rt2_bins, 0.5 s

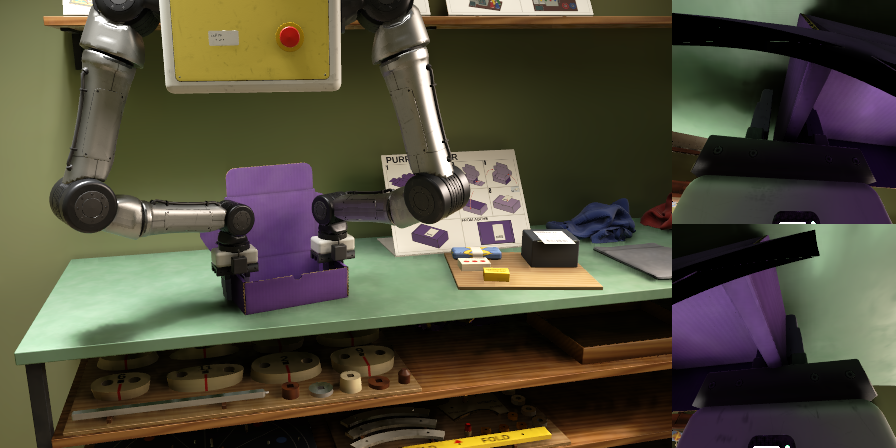R 261 -138 25, 0 0 -100, 38 -93 0, 9. L 170 85 28, -1 2 -100, 38 -93 -2, 29. Base. Camera -1208 -107 534, 97 -3 -25, -3 -100 -1

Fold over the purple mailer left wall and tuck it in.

0 129 129 132 127 128 129 182 128 129 127 126 126 128 255 128 128 128
